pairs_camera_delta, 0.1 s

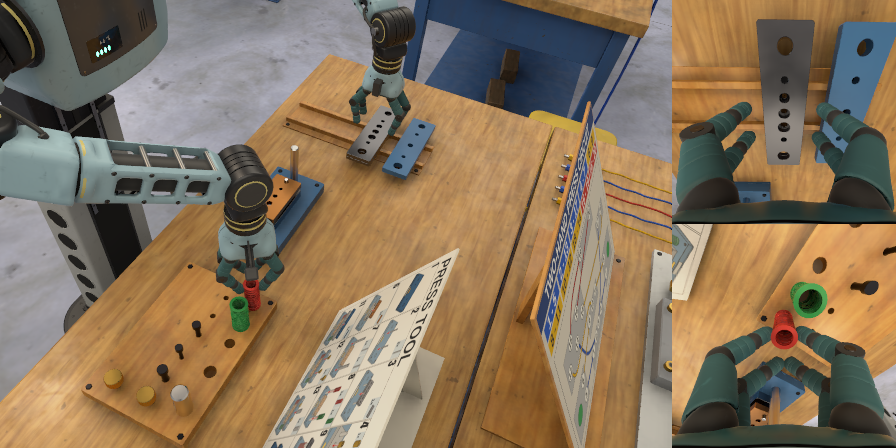R -139 85 883, -7 66 75, -98 11 -18, 20, tips 19 -18 131, 19 18 131, -19 7 127, -19 -7 127. L 92 -232 1207, -7 66 75, 90 36 -23, 67, tips 19 41 131, 19 -41 131, -19 -41 131, -19 41 131. Camera 803, 7 -66 -74

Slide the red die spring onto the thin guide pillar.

R: position x=+3 y=-25 z=-14 grip=-15 thumb thumb_x=+0 thumb_y=+8 thumb_z=-3 index index_x=+0 index_y=-14 index_z=-5 middle middle_x=+0 middle_y=-3 middle_z=-1 ring ring_x=+0 ring_y=+3 ring_z=-1 | L: position x=+0 y=+0 z=+0 grip=+1 thumb thumb_x=+0 thumb_y=+1 thumb_z=+0 index index_x=+0 index_y=+0 index_z=+0 middle middle_x=+0 middle_y=+0 middle_z=+0 ring ring_x=+0 ring_y=+0 ring_z=+0
